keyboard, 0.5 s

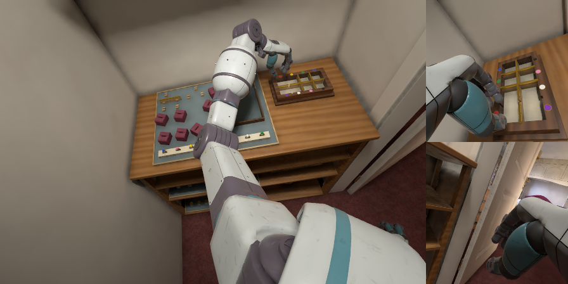R 462 980 150, 18 82 54, 57 -53 62, 30, tips 21 33 154, 30 83 155, 6 83 154. L 173 698 783, 9 100 -4, -91 6 -41, 23, tips 21 -36 153, 30 -80 154, 5 -80 154. Base. Camera 1604, -15 83 53, 98 18 0

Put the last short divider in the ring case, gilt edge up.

L> a116 r6 s3 i1 q14 j2 x1
